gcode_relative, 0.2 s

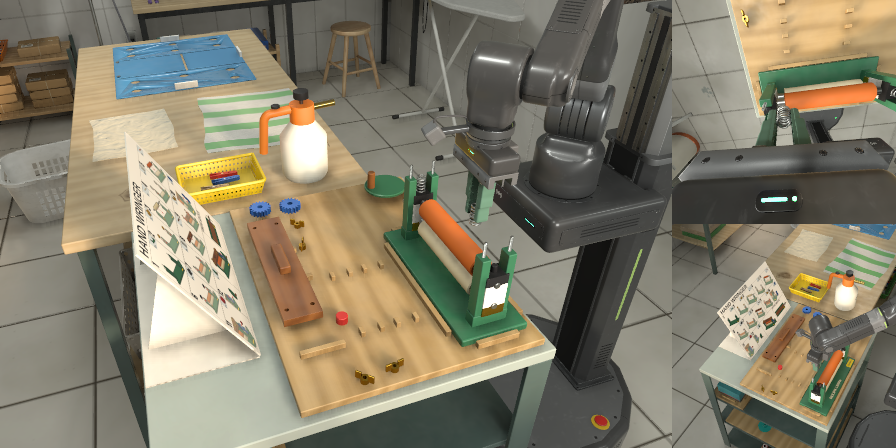R 445 263 245, 0 -1 -100, -1 -100 1, 18. Base. Camera 873 911 741, -24 -79 -57, -95 30 -2

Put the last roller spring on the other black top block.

G91 G1 X-20.8 Y26.1 Z-13.1 A0.2 B0.1 C1.7 S0.0
